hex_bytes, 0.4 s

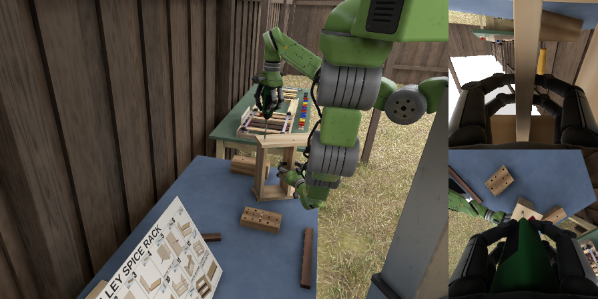R 182 365 1142, 0 100 2, -62 -2 79, 18, tips 20 -16 145, 18 18 145, -18 18 145, -18 -18 145. L 300 650 1197, -19 -1 98, -98 0 -19, 9, tips 19 12 130, 18 -13 130, -18 -13 131, -18 13 130. Base. Camera 790, 1 43 90, 100 -3 0

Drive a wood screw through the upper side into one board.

7F97FE82A800800800FA2800800800800800800800800800800800800800800800800800800FFF80080080080D8037F380D7F8805800800800800800800
